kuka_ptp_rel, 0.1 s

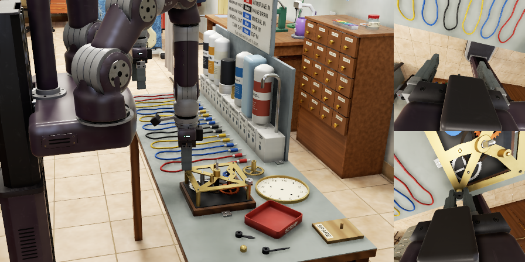R joints -35 39 29 112 -43 0 92, 302 -17 86, 0 0 -100, -24 -97 0, 20. L joints 43 -2 37 124 0 21 -44, 237 356 235, 0 -1 -100, -1 -100 1, 94. Torso joints 787. Base. Camera -47 -1241 711, 27 88 -38, 96 -29 1

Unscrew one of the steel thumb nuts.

R: PTP_REL {A1 -0.10, A2 0.03, A3 -0.08, A4 0.08, A5 -5.38, A6 -0.04, A7 -6.65}
R: GRIP(0.0)
L: PTP_REL {A1 0.05, A2 0.00, A3 0.00, A4 0.00, A5 0.03, A6 -0.01, A7 -0.07}
